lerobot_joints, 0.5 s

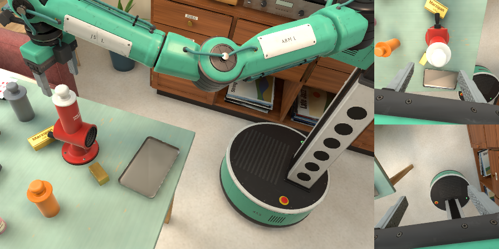R joints 108 5 -86 84 -73 97 -99, 536 96 435, 0 0 -100, 0 -100 0, 110. L joints 79 54 -48 43 61 -106 -18, 653 696 317, 0 -1 -100, 0 -100 1, 80. Torso joints 671. Camera 185 1055 832, 21 -60 -77, -88 -45 11
{"right_j1.pos": 107.7, "right_j2.pos": 5.1, "right_j3.pos": -85.9, "right_j4.pos": 84.0, "right_j5.pos": -73.0, "right_j6.pos": 97.2, "right_j7.pos": -99.4, "right_grip.pos": 100, "left_j1.pos": 78.7, "left_j2.pos": 54.3, "left_j3.pos": -48.1, "left_j4.pos": 42.8, "left_j5.pos": 60.9, "left_j6.pos": -106.3, "left_j7.pos": -18.2, "left_grip.pos": 73, "t1.pos": 670.9}

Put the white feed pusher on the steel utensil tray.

{"right_j1.pos": 107.7, "right_j2.pos": 5.0, "right_j3.pos": -85.9, "right_j4.pos": 83.9, "right_j5.pos": -73.0, "right_j6.pos": 97.2, "right_j7.pos": -99.4, "right_grip.pos": 100, "left_j1.pos": 79.4, "left_j2.pos": 53.7, "left_j3.pos": -48.4, "left_j4.pos": 41.4, "left_j5.pos": 60.0, "left_j6.pos": -105.3, "left_j7.pos": -19.0, "left_grip.pos": 73, "t1.pos": 670.9}
